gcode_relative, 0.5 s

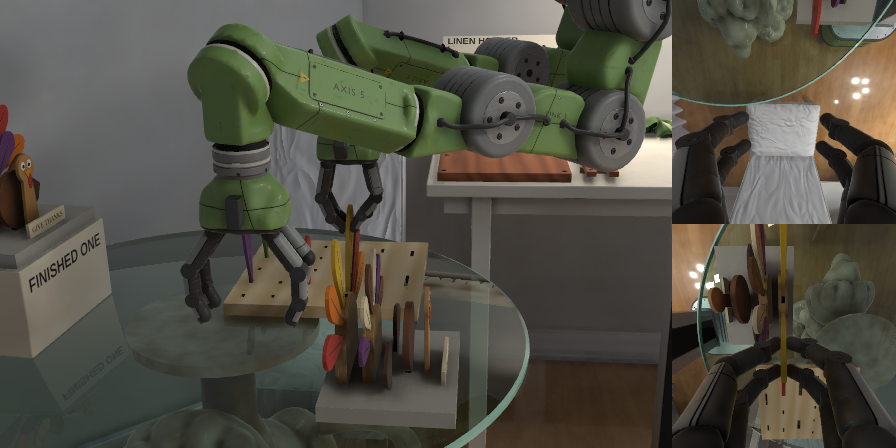R 448 119 227, 1 6 -100, 100 2 1, 0, tips 18 -8 146, 18 8 146, -18 7 146, -18 -9 146. L 503 502 259, 0 0 -100, -100 0 0, 79, tips 18 48 147, 18 -47 147, -18 -47 147, -18 47 147. Base. Camera 267 1365 651, 15 -93 -32, -99 -15 -3

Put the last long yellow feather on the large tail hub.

T1 G91 G1 X0.0 Y0.0 Z0.0 A0.0 B0.0 C0.0 S6.9
T1 M100 (thumb) 0.0 -15.3 6.3
T1 M100 (index) 0.0 20.7 9.7
T1 M100 (middle) 0.0 21.5 10.2
T1 M100 (ring) 0.0 -21.9 10.0
T2 G91 G1 X0.0 Y0.0 Z0.0 A0.0 B0.0 C0.0 S79.8
